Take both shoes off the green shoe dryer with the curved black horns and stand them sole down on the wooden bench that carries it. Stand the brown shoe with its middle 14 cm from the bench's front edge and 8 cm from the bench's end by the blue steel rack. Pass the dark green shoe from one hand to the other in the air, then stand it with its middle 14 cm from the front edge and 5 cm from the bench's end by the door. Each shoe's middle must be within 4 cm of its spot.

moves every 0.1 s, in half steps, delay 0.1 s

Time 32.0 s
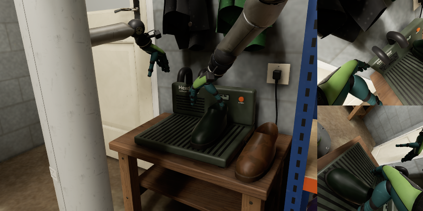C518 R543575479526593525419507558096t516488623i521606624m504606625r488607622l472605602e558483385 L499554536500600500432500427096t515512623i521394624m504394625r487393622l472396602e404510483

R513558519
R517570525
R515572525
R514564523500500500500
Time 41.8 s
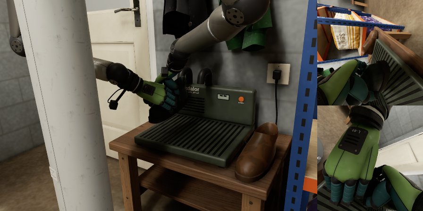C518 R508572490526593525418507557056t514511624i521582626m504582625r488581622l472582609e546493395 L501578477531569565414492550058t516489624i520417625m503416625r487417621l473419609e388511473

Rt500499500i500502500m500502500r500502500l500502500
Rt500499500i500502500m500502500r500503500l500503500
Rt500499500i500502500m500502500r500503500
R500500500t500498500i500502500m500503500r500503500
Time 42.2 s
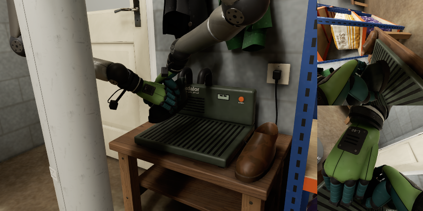C518 R508572490526593526418507557062t514508624i522585626m504585626r488584622l472585609e546493395 L501578477532569565414492550059t516490625i520416625m503416625r487417621l473419609e388511473

Rt500492500i500509500m500509500r500508500l500508499
Rt500488500i500513500m500513500r500512500l500512497
Rt501487500m500513500r499514500l500513495 Lt498465492r501505500
Rt501492500i499507500m500507500l500508497
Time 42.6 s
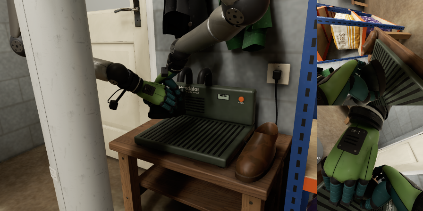C518 R508572490526593525418507557083t514498625i522596626m504596626r488594622l472594607e546493395 L501578477531569565414492550060t518490625i521415625m504415625r487418621l473419609e388511474

Rl500505498
hold
R497492497t500499500i500501500m500502500r500502500l500502499
R492476492
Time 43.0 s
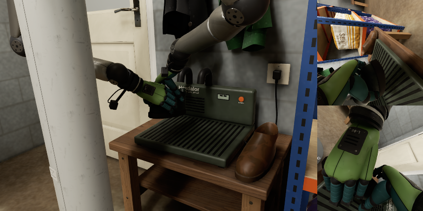C518 R508572490526593525418507557093t515493625i521601626m504600626r487601622l472600605e546493395 L501578477531569565414492550060t517490624i521415625m504415625r488418621l473419609e388511474

R487456489t500496499i500505499m500506500r500505500l500504498
R486438487t500496499 Lt497465492m501511498
R493422489 L491498504
R507412494r500501500 L474498513
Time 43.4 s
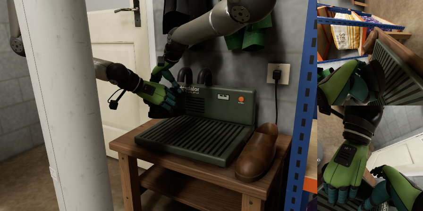C518 R505561488526593526418507557096t515489623i521605624m504606626r487606622l472604603e548492392 L500578477531569565414493550060t516490624i521415625m504415625r488418622l473419609e388511474

R530422494 L455500526501502498500
R558448485 L439500537
R571474477 L427504546504502499500e438470525
R568490476 L421506552
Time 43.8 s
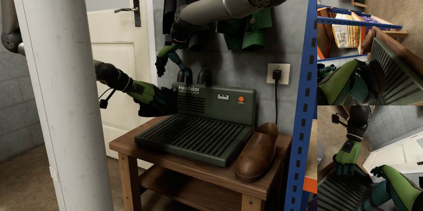C518 R514546485526593526418507557096t515488623i521606624m504606626r487607622l472604602e556485387 L490578484533569565414493551060t516490624i521415625m504415625r488418622l473419609e379507477

R556498479 L417510561502502499500
R541500483 L420514565501502498500
R522500490 L427524567503502497500
R509500496 L431538566
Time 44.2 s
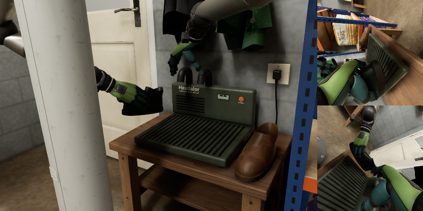C518 R525546481526593526418507557096t515488623i521606624m504606626r487607622l472604602e561479381 L472581497534568565415493552060t516490624i521415625m504415625r488418622l473419609e366500481

L444554560
L456572551502500499500
L470580537
L487584520502500501500
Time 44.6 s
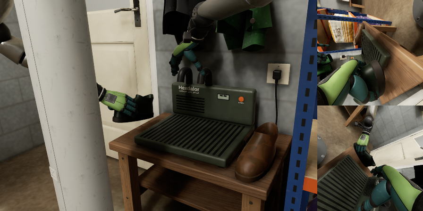C518 R526546480526593525418507557096t515488623i521606624m504606626r487607622l472604602e562478380 L461595509535568565415494553060t516490624i521415625m504415625r488418622l473419609e365502471

L499576511
L503564505
L503552505
L503540503
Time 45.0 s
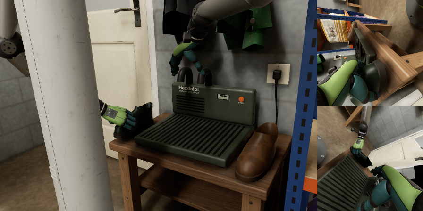C518 R525546480526593525418507557096t515488623i521606624m504606626r487607622l472604602e562478380 L461611512535567565415493553060t515490624i521415625m504415625r488418621l473419609e380510461

L501526502
hold
L500504500
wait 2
L500500500500500500500
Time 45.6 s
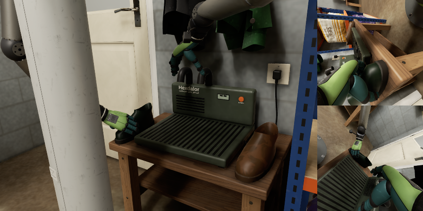C518 R525546480526593525418507557096t515488623i521606624m504606626r487607622l472604602e562478380 L461615512536566566415493553060t515491624i520416625m504416625r488418621l473419609e388512461

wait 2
Li501520498m500510499r501505500
Lt499478497i501512499m500506499r500503500
Lt500496500i500502500m500501500r500501500
Lt500501500i499499500m500499500r500499500l500499500
Lt500501500i499499500m500499500r500498500l500498500
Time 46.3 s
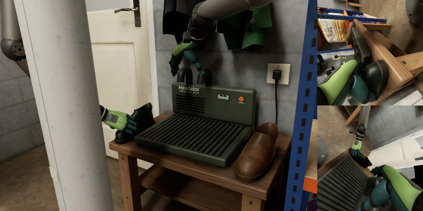C518 R525546480526593525418507557096t515488623i521606624m504606626r487607622l472604602e562478380 L461615512536566566415494553062t515492624i521415625m504415625r488417621l473419609e388512460

Lt499500500i500498500m500498500r500498500l500497500
Lt499500500i500498500m500498500r500497500l500497500
Lt500506500i500494500m500493500r500493500l500491499
Lt500511500i500489500m501486500r500486500l500487497
Li500489500r500489500
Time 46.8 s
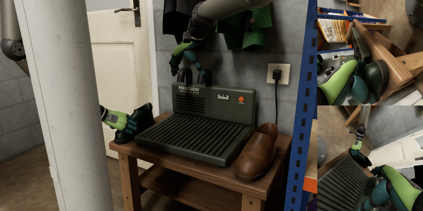C518 R525546480526593525418507557096t515488623i521606624m504606626r487607622l472604602e562478380 L461615512536566566415494553071t515497624i520411625m503411625r487412621l472413609e387512460

Lt500504500i501495500m500495500r500495500
L499494498t500502500i500497500m500496500r500497500l500496498
L496478493499500502500i500499500m500496500r500497500l500496498
L490458486t500504500i500496500m500492500r500494500l499494497
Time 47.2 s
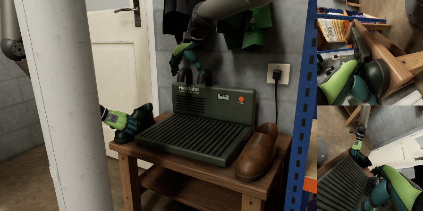C518 R525546480526593525418507557096t515488623i521606624m504606626r487607622l472604602e562478380 L461614512536566566415493553089t515506624i521401625m504402625r487402621l473403606e387512460

L484438479t500506499i500495499m500494500r500493500l499493496
L482424472
L479414466
L478412464
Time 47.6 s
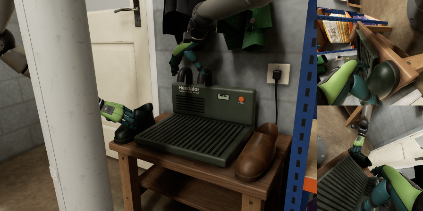C518 R525546480526593525418507557096t515488623i521606624m504606626r487607622l472604602e562478380 L458602508535567565415493553096t515511623i521395625m504394625r487394621l472399604e370506461

L479422466
L482438472
L487456481
L491472488
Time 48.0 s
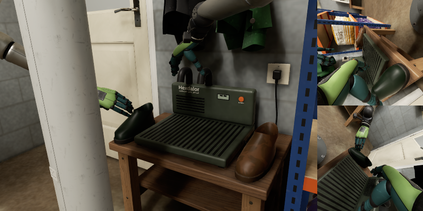C518 R525546480526593525418507557096t515488623i521606624m504606626r487607622l472604602e562478380 L453585500535567565415493552096t515512623i521395625m504394625r487393621l472399604e354495467

L497488495
hold
hold
L500500500
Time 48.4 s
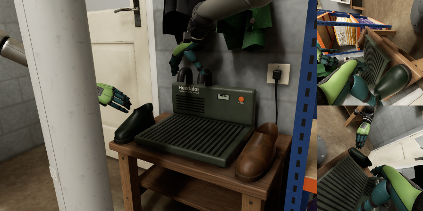C518 R525546480526593525418507557096t515488623i521606624m504606626r487607622l472604602e562478380 L452582499535567565415493552096t515512623i521395625m504394625r487393621l472399604e351493467

hold
hold
hold
hold
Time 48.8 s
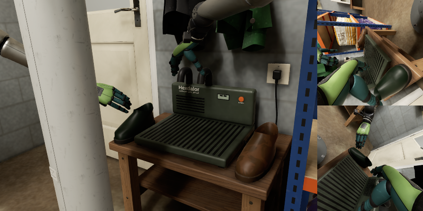C518 R525546480526593525418507557096t515488623i521606624m504606626r487607622l472604602e562478380 L452582499535567565415493552096t515512623i521395625m504394625r487393621l472399604e351493467

hold
hold
hold
hold
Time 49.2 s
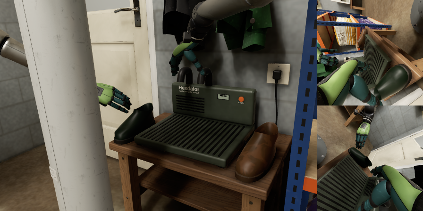C518 R525546480526593525418507557096t515488623i521606624m504606626r487607622l472604602e562478380 L452582499535567565415493552096t515512623i521395625m504394625r487393621l472399604e351493467

done
